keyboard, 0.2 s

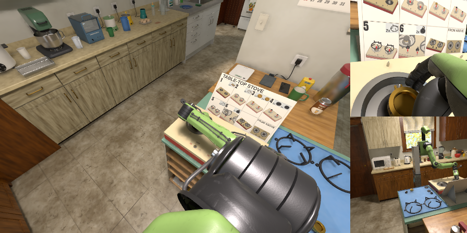R 145 683 533, -5 96 27, 98 0 18, 71, tips 15 4 124, 23 89 126, 7 90 126, -10 40 66. Base. Head -45 50. Camera 1632, 0 77 64, 100 0 0

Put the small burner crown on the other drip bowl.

> a1 r7 s1 x1
